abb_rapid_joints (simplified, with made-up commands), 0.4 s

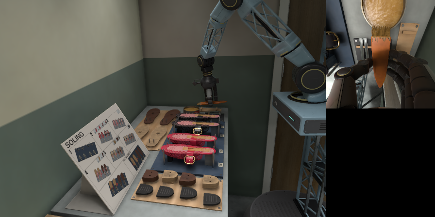R joints 14 38 -36 115 23 39 36, 466 -409 93, -13 -5 -99, -14 -99 7, 37, tips 0 -31 175, 30 29 178, 0 29 178, -30 29 178. Torso joints 489. Camera 593 1146 604, 12 -94 -33, -99 -10 -6
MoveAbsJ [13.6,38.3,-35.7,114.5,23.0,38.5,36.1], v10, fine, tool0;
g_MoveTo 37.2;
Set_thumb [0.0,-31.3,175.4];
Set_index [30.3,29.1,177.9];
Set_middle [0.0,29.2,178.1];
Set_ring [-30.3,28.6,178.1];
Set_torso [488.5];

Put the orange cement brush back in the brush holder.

MoveAbsJ [26.5,42.8,-29.6,107.4,28.0,35.4,26.6], v300, fine, tool0;
g_MoveTo 22.3;
Set_thumb [0.0,-8.2,167.4];
Set_index [30.3,15.3,174.2];
Set_middle [0.0,14.4,174.1];
Set_ring [-30.3,15.8,174.1];
